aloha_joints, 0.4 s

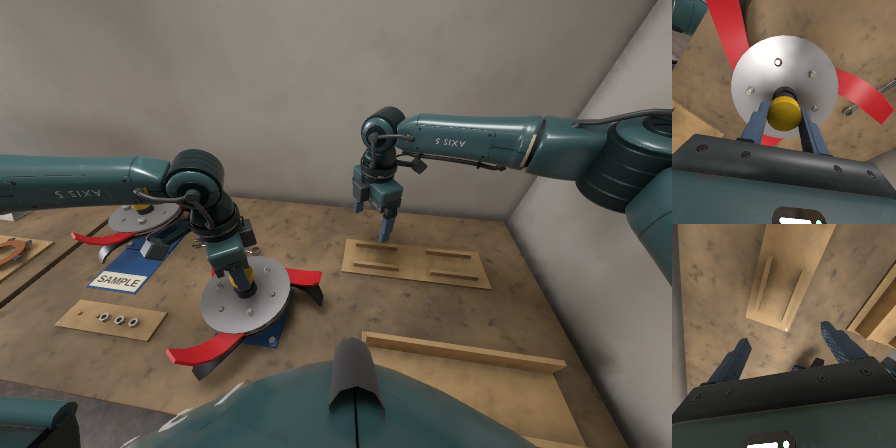R joints 98 17 -101 80 -81 83 -58, 511 -51 166, 0 0 -100, -87 -49 0, 98. L joints 102 55 -106 126 -87 82 9, 359 200 155, 0 0 -100, 87 49 0, 41. Torso joints 445. Base. Camera 112 5 528, 73 4 -68, 6 -100 0
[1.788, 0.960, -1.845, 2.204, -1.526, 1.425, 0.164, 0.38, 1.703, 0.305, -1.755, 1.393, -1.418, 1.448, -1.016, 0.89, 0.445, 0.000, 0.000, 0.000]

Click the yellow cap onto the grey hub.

[1.780, 0.974, -1.852, 2.212, -1.540, 1.419, 0.159, 0.32, 1.703, 0.306, -1.755, 1.393, -1.418, 1.448, -1.016, 0.89, 0.445, 0.000, 0.000, 0.000]
